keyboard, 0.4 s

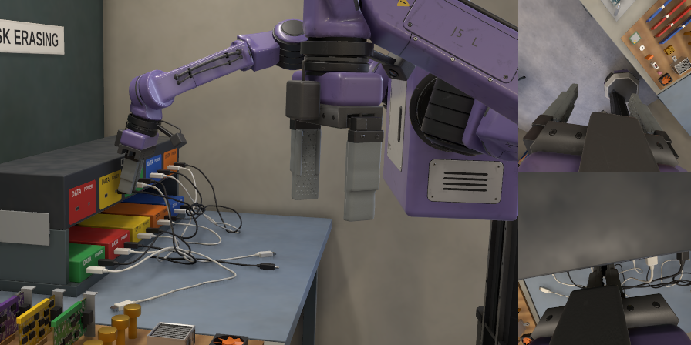R -271 265 1440, -26 97 5, 19 0 98, 11. L 74 130 674, 0 100 0, -42 0 91, 94. Base. Camera 1292, 0 16 99, 100 -2 0

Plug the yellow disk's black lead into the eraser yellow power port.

R> a10 f1 w2 x11 L> d6 r1 s1
